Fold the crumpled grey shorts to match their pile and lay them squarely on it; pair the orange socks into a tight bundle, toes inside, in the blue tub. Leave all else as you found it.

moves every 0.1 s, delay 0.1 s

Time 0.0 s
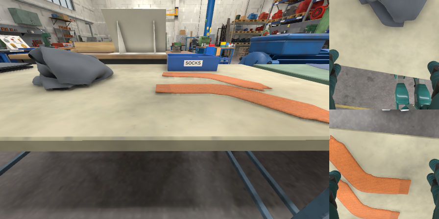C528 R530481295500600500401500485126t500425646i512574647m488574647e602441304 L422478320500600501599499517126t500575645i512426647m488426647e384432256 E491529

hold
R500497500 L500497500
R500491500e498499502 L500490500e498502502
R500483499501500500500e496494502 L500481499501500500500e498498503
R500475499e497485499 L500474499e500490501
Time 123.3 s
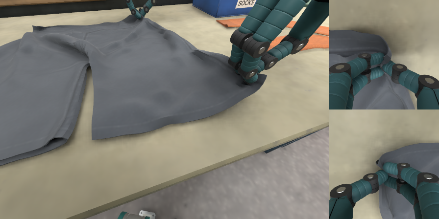C551 R537527288487599495406486470000t500497641i512507644m488506644e616473269 L483528377486599506596512527000t500506641i512493644m488493644e446461316 E512552

R493470498 L494481498505499498500t500479488i500517492m500518491
R492470497 L494481498505499498500
R490470496m500483491 L493481497505500498500
R488472495499500501500 L492482496505500498500
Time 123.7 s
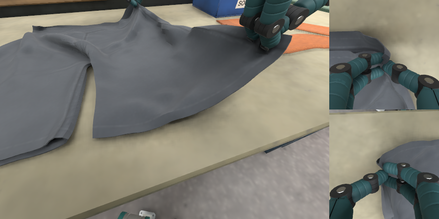C552 R534513287486599495406485470000t500497641i512507644m488506644e615466272 L481520377489599513596507528000t500506642i512493644m488493644e437455315 E512552

R487472495499499501500 L491482496505499498500t500478487i500518491m500519491
R487472495e489481510 L490482497505499498500
R485473495 L489483496505500499500
R483475494 L488484495505500499500m500519490
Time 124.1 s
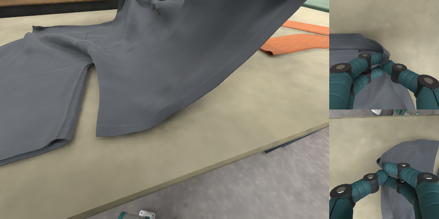C552 R528501285485599495406484469000t500497641i512507644m488506644e610459276 L477512375492597521596502529000t500506642i512493645m488493645e427451313 E512552

R481476493499500501500 L488484495505499498500i500519490m500520490
R481475493 L487484496505499498500
R480476493500499501500 L486486495505499498500
R478479492 L485487494504499498500
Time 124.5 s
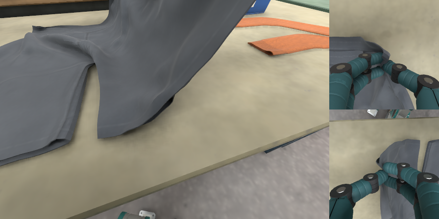C552 R520490282484599494406483469000t500497641i512507644m488506644e603452281 L472505373494596529595497530000t500506642i512493645m488493645e418446310 E512552

R477480492 L484488494504499498500
R477480492 L484487495505499498500
R476482492499500501500 L483489494505499498500
R474484491 L482490493505499498500
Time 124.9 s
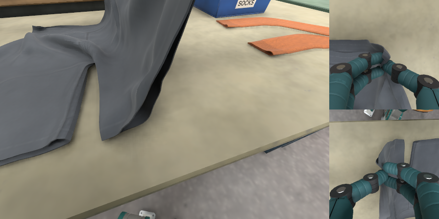C552 R510482278484599494407483468000t500497641i512507644m488506644e593445286 L465499371496593536595492531000t500506642i512493644m488493645e409444306 E512552

R473485491 L482491493505499499500
R474486491500499501500 L482491494505499499500
R477489492 L484493494503499499500
R480491492 L486495495
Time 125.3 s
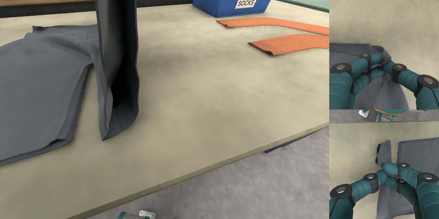C551 R499475275483598494407482468000t500497641i512507644m488506644e581440289 L457495368497591542594488532000t500506642i512493644m488493645e400442300 E512552

R481493493 L488496496501500499500
R483494494 L488496496t500477486
R489496496 L492497497
hold
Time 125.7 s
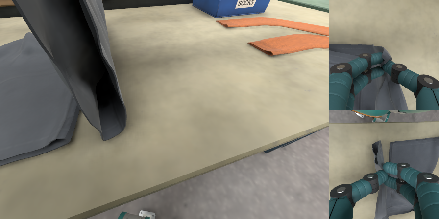C551 R491472272483598494407482468000t500497641i512507644m488506644e572436290 L452494366498590544594487532000t500506642i512493644m488493645e394440295 E512552

hold
hold
hold
hold
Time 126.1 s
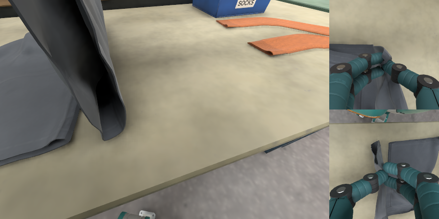C552 R491472272483598494407482468000t500497641i512507644m488506644e571436290 L452493366498590543594487532000t500506642i512493645m488493645e394440295 E512552

hold
B499501500
B496507500
B491515500
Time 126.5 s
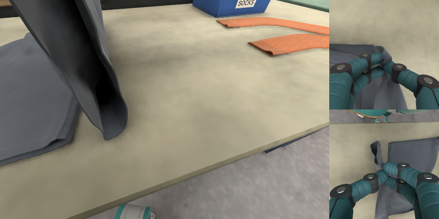C552 R491472272483598494407482468000t500497641i512507644m488506644e571436290 L452493366498590543594487532000t500506642i512493645m488493645e394440295 E512552

B487522500
B484528500
B482531500
B481532500
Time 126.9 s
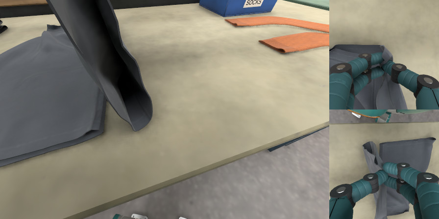C551 R491472272483598494407482468000t500497641i512507644m488506644e573436290 L452493366498590543594487532000t500506642i512493645m488493645e396440295 E512552

B482529500
L500500500 B485525500
B489519500
B494511499
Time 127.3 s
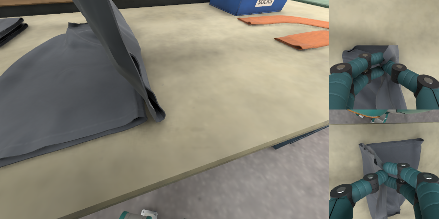C551 R491472272483598494407482468000t500497641i512507644m488506644e573436290 L452493366498590543594487531000t500506642i512493645m488493645e395440295 E512552

hold
hold
hold
hold
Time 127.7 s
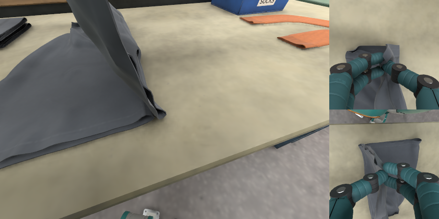C552 R491472272483598494407482468000t500497641i512507644m488506644e571436290 L452494366498590543594487532000t500506642i512493645m488493645e393440295 E512552

hold
hold
hold
hold
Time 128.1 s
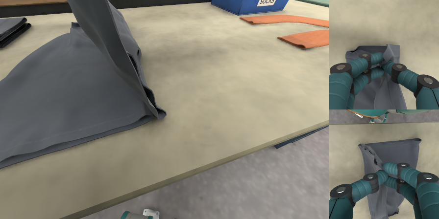C551 R491472272483598494407482468000t500497641i512507644m488506644e571436290 L452494366498590543594487532000t500506642i512493645m488493645e394440295 E512552

hold
R500500500 L500500500
R502500501 L502500501 B499501500
R503500501 L503500501 B498502500
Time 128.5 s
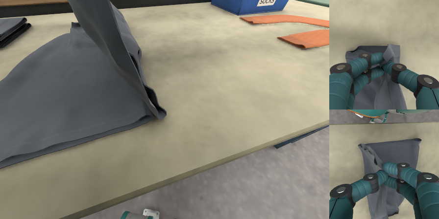C552 R491472272483598494407482468000t500497641i512507644m488506644e572436290 L452494366498590543594487532000t500506642i512493645m488493645e394440295 E512552

R503500501 L503500502 B498503500
R504500502 L504500502 B497504500
R505500503 L505500503 B497505500
R506500503 L506500503 B496505500
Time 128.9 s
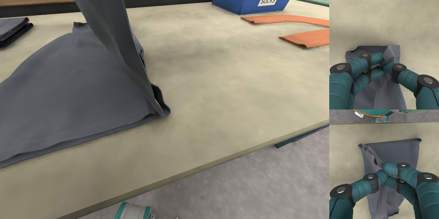C552 R493473273483598494407482468000t500497641i512507644m488506644e573436290 L454494367498590543594487532000t500506642i512493645m488493645e395440296 E512552

R507499503 L507499503 B495506500
R508499503 L508500503 B495506500
R508499503 L508500504 B494507500
R509500505 L509500505 B494508500
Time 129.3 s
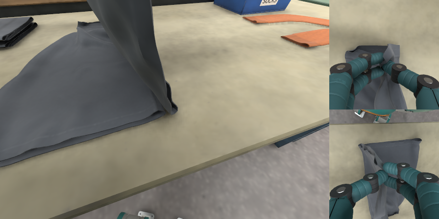C551 R496472274483598494407482468000t500497641i512507644m488506644e576437290 L457494368498590543594487532000t500506642i512493645m488493645e398441298 E512552

R510500505 L510500505 B493509500
R511500505 L510500505 B493510500
R511500505 L511500505 B492510500
R512500506 L512499506 B492510500
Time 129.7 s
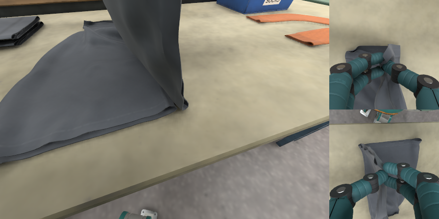C551 R500472276483598494407482468000t500497641i512507644m488506644e581438289 L461494371498590543594487532000t500506642i512493645m488493645e402442301 E512552

R513500506 L513499507 B491511500
R513500506 L514500507 B491512500
R513500507 L513500506 B491512500
R514500507 L513500507 B491512500
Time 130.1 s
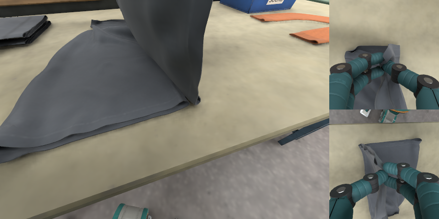C551 R506472279483598493407482468000t500497641i512507644m488506644e586440288 L467494373498590543594487532000t500506642i512493645m488493645e407442304 E512552

R515500507 L515500507 B490512500
R515499507 L515500507 B490513500
R515499507 L515500507 B489513500
R515500508 L515500508 B489514500
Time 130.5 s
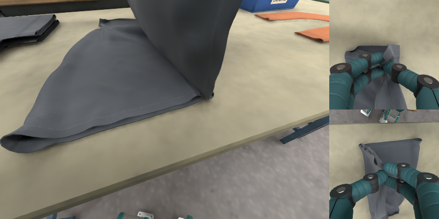C551 R512472282483598494407482468000t500497641i512507644m488506644e592441286 L473493377498590543594487532000t500506642i512493645m488493645e413443308 E512552

R516500508 L516500508 B489514500
R516500507 L516499507 B490514499
R515500507 L515500507 B490513499
R516500508 L516500508 B489514500
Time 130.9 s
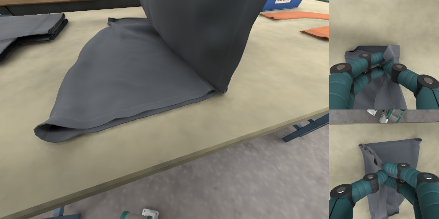C551 R519472285483598493407482468000t500497641i512507644m488506644e598443284 L480493380498590543594487532000t500506642i512493645m488493645e420444311 E512552

R516500508 L516500508 B489514500
R515500507 L515500508 B489514500
R515499507 L515500508 B489513500
R516499508 L516500508 B490513500
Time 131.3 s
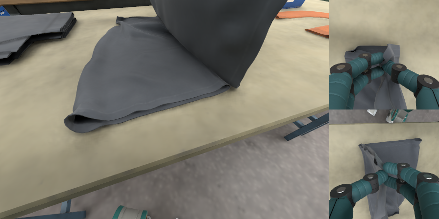C551 R525472289483598493407482468000t500497641i512507644m488506644e603445281 L486494383498590543594487532000t500506642i512493645m488493645e428444313 E512552

R515500507 L516500507 B490513500
R514500507 L514500507 B490513500
R514500507e511499492 L513500507 B490513500
R514500506 L514499507 B491512500
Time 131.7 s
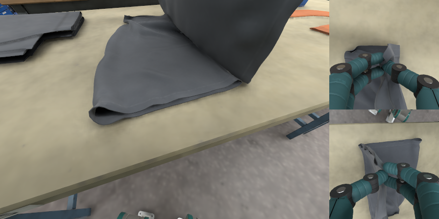C552 R532472292483598493407481468000t500497641i512507644m488506644e608446278 L493494386498590543594487532000t500506642i512493645m488493645e435445315 E512552

R514500506 L514500507 B491512500
R514500507 L513501506 B491511500
R512499506 L512499506 B491511500
R511499505 L512499506 B492510500
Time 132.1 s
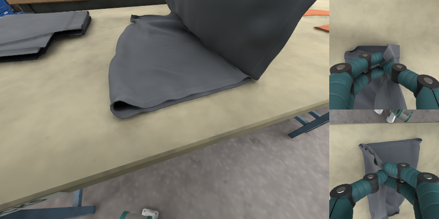C552 R538473295483598493407481468000t500497641i512507644m488506644e612446275 L498494389498590543594487532000t500506642i512493645m488493645e443446315 E512552

R511500505 L511500505 B493509500
R511500506 L510501505 B493509500
R510500505 L510500505 B493509500
R508500504 L509499504 B494508500
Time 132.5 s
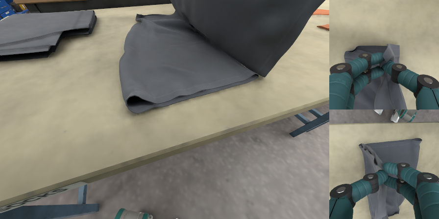C552 R542473297483598493407481468000t500497641i512507644m488506644e614447273 L503494392498590543594487532000t500506642i512493645m488493645e449446315 E512552

R507500503 L508499504 B495507500
R508500504 L508500504 B495506500
R507500504 L507500504 B495505500
R505500502 L506500502 B496505500
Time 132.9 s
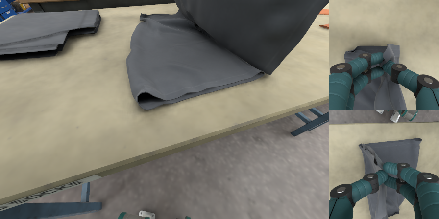C552 R546473299483598493407482468000t500497641i512507644m488506644e616447272 L506494393498590543594487532000t500506642i512493645m488493645e455446315 E512552

R504500501 L504500502 B497504500
R504500502 L503500502 B498503500
R504500502 L503500502 B498503500
hold
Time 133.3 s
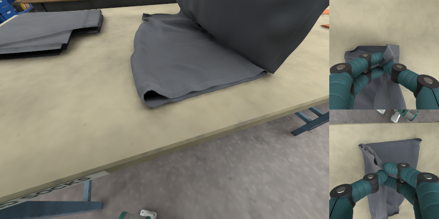C552 R547473300483598493407482468000t500497641i512507644m488506644e616447271 L508494394498590543594487532000t500506642i512493645m488493645e458447315 E512552

R500499500
L500500500
hold
hold
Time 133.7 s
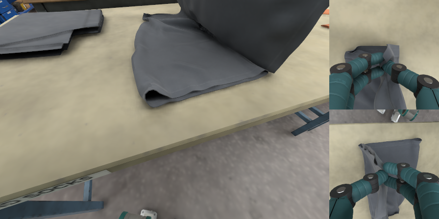C552 R548473300483598493407482468000t500497641i512507644m488506644e616447271 L509494394498590543594487532000t500506642i512493645m488493645e458447314 E512552

L500500500
R500500500
hold
hold
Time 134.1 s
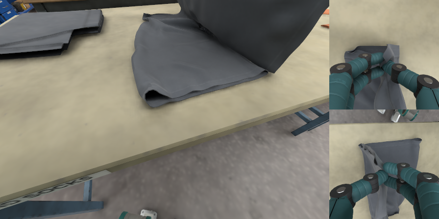C551 R548473300483598493407482468000t500497641i512507644m488506644e616447271 L509494394498590543594487532000t500506642i512493645m488493645e459447314 E512552

hold
hold
hold
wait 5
R489502496501500499500e495492503 L497502499500500499500
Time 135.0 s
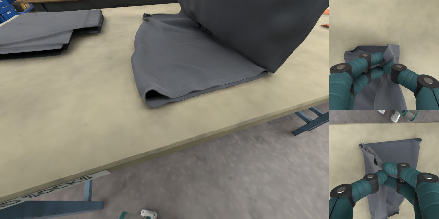C552 R548473300483598493407482468000t500497641i512507644m488506644e616447271 L509494394498590543594487532000t500506642i512493645m488493645e459447314 E512552

R478505493501500498500e491486506 L494504498500499498500
R473505491501499497500e488484508 L491504498500499497500
R473506491501499497500e486485509 L491504498500499496500
R476507492502500497500e484488510 L493504498500499496500
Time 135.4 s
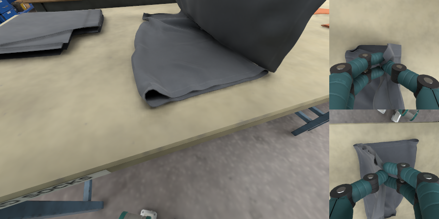C552 R539474297487599495407486467000t500497641i512507644m488506644e613443273 L506495394501590543593484532000t500506642i512493645m488493645e454447315 E512552

R479510493502500496500 L494506498500500496500
R479511493502500495500 L495506499499501495500
R479511493502500495500 L494505499499500495500
R479510493502500495500 L495506498499500495500
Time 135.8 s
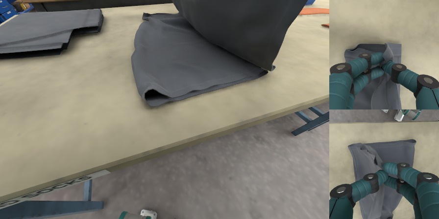C552 R530479294493600498406493467000t500497641i512507644m488506644e605439278 L504497393507590543592478532000t500506642i512493645m488493645e447449316 E512552

R480510494501500495500 L494506498499500496500
R482511494501500496500 L493507498499501496500
R484512494501500497500 L490508498500501497500
R485513495501500497500 L490508497500501497500
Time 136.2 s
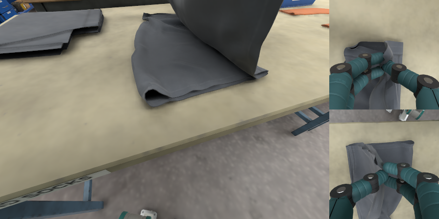C552 R522483291500600500406500466000t500497641i512507644m488506644e596439283 L501500392512590542591473532000t500506642i512493645m488493645e441451316 E512552

R485513495501500497500 L490507496500500497500
R484512495501500497500 L490508496499500497500
R484513494501500497500 L490508497499500497500
R483517494501500497500 L489511497499501496500
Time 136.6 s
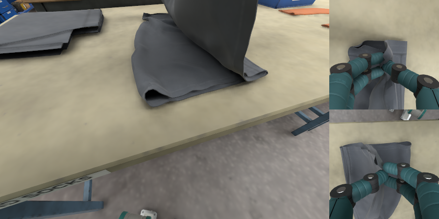C551 R515489289505600501406505466000t500497641i512507644m488506644e588440287 L497504390516590541590469532000t500506642i512493645m488493645e434453315 E512552

R482521494502500496500 L488513496499501496500
R482523494502500495500 L487515496499501496500
R482523494502500496500 L488514496500500495500
R484525495502500496500 L490515496500501495500
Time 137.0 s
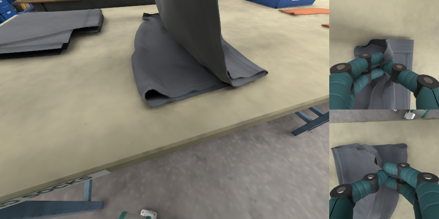C552 R508498286511599504407512466000t500497641i512507644m488506644e578442290 L492509389522589540588464531000t500506642i512493644m488493645e426456313 E512552

R486526495501500496500 L491516497499501496500
R487526495501500495500 L491517497499501496500
R488526496502500495500 L492517497499501496500
R490525496502500496500e480508501 L493516498499501496500
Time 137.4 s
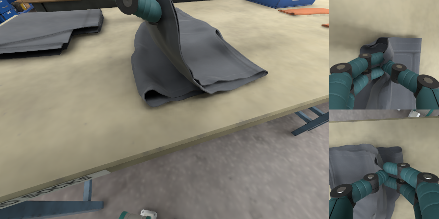C552 R502509284518598506408519467000t500497641i512507644m488506644e567447292 L488516387528588539586459530000t500506642i512493644m488493645e420461311 E512552

R492524497501500497500 L495515499500500496500
R494524498501500497500 L496514499500500496500
R495524498501500496500 L496516498499501496500
R496522499502500496500 L497514500500501496500
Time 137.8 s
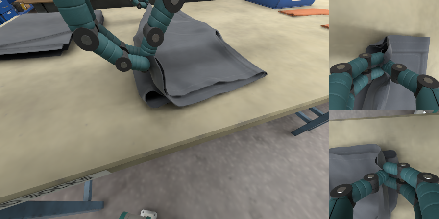C551 R499520283524597508409525467000t500497641i512507644m488506644e559452292 L486523387533586538584454530000t500506642i512493644m488493645e416465310 E512552

R497520499502500497500 L498513500500501497500
R498519499501500498500 L499512499500501497500
R498518500501500498500 L500511499
R499512500 L500508500500500499500
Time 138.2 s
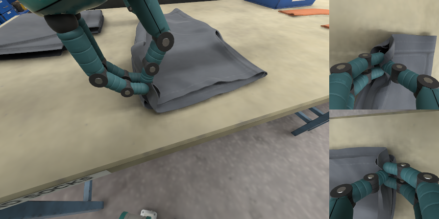C551 R498529283528595510410530468000t500497641i512507644m488506644e554457292 L485529387538584538582450529000t500506642i512493644m488493645e415469308 E512552

hold
hold
hold
hold
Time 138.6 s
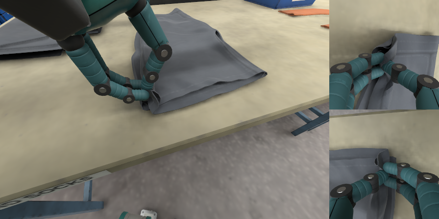C551 R498531283529595511410531468000t500497641i512507644m488506644e553458292 L485530387538584538582450529000t500506642i512493644m488493645e415470308 E512552

hold
hold
hold
hold
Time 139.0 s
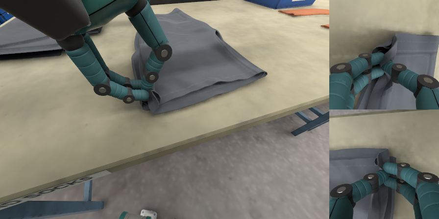C551 R498531283529595511410531468000t500497641i512507644m488506644e553458292 L485530387538584538582450529000t500506642i512493644m488493645e415470308 E512552

hold
R497499499501500497500 L498499499500500498500
R494497498501500495500 L496497498500500497500
R493496498502500494500 L495497498500501497500
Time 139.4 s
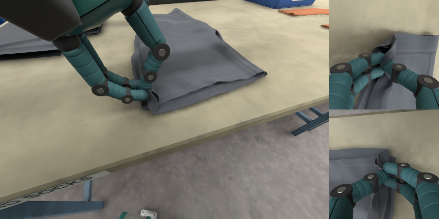C552 R497531282531594511411533468000t500497641i512507644m488506644e551458292 L485530386540584538581449529000t500506642i512493644m488493645e414470308 E512552

R493496498502500494500 L495497499500501497500
R494497498502501494500e479492496 L495497499500500497500
R493497498502501494500e477488495 L495497499500500497500
R493500499502500495500e480490495 L496499498500501497500
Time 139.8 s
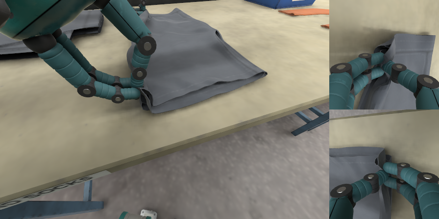C552 R495529282540591514414542470000t500498641i512507644m488506644e543456290 L483528386543582538579445528000t500506642i512493644m488493645e411470306 E512552

R494503499502500495500e482494495 L496502499500501497500
R495505499501500495500e484498495 L496504499
R495505499501500496500 L497504499499501498500
R495505499502500496500 L497503499499501498500
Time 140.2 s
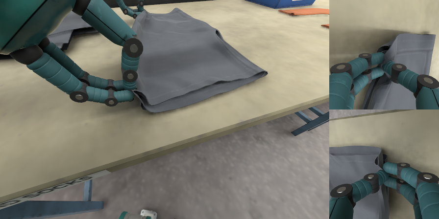C552 R492530281546587516418549471000t500498641i512507644m488506644e535453288 L481529385547580537577443527000t500506642i512493644m488493645e408471305 E512552

R496505499502500496500e485498494 L497504499499501498500
R497503499e490496496
L499500500
hold
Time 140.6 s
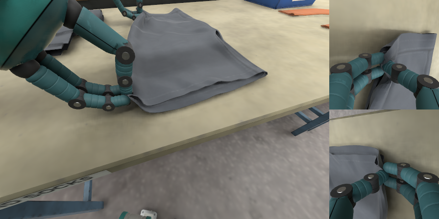C551 R491531281550585518420553472000t500498641i512507644m488506644e529453286 L480530385549580536576441527000t500506642i512493644m488493645e408472304 E512552

hold
hold
hold
Rt500517490i500484492m500485492 L500500500500500501500t500478487i500518491m500519490
R499500500499500501500t500514492i500486494m500487494 L499500499499500502500t500487493i500511495m500512494
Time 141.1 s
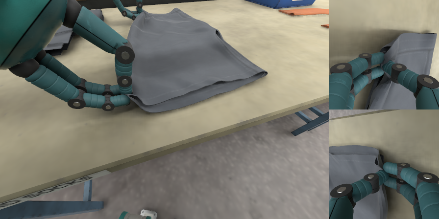C551 R491531281550585518420553472000t500498641i512507644m488506644e529453286 L480530385549580536576441527000t500506642i512493644m488493645e407472304 E512552

R498500500499500502500t500508496i500491496m500492496 L499500499499500502500t500501500i500499500m500500499
Rt500496502i500501500m500502500 L498501500499500502500t500510503i500492502m500492502
R498501499500500502500t500486504i500509502m500510502 L498501500499500503500t500513503i500489502m500489502
R498501499499500502500t500485504m500509502 L498501499t500512503i500490502
